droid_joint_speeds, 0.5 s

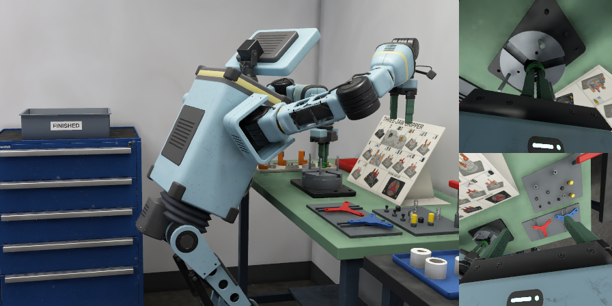R joints 152 62 -96 92 -72 114 -131, 462 -401 309, 1 0 -100, -27 -96 0, 110. L joints 130 9 -97 102 102 -83 25, 409 -30 111, 0 0 -100, 92 39 0, 7. Torso joints 406. Base. Camera -665 -1852 487, 35 92 -17, 93 -36 1

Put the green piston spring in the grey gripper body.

[0.00, 0.00, 0.00, 0.00, 0.00, 0.00, 0.00, 0.00, -0.03, -0.04, -0.03, -0.01, -0.03, 0.01, 0.00, 0.91, 0.000, 0.000, 0.000, 0.000]
